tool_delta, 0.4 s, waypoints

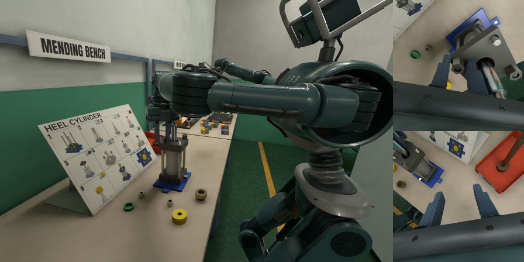R 14 121 939, -54 77 -33, -52 0 86, 49. L -113 242 660, 0 100 -1, 90 0 43, 27. Base. Camera 430, 2 30 95, 100 -5 0

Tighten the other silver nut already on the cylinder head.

L500500499500500500473 B500500500
